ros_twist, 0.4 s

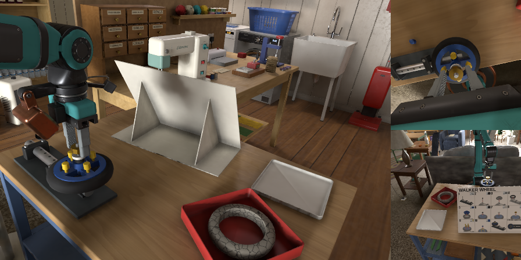R 383 248 148, 0 0 -100, 39 -92 0, 45. Camera 337 -352 488, 45 77 -45, 88 -47 7

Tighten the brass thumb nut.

twist: {linear: {x: 0.000, y: 0.000, z: 0.000}, angular: {x: 0.00, y: 0.00, z: -1.22}}
gripper: {position: 0.005}
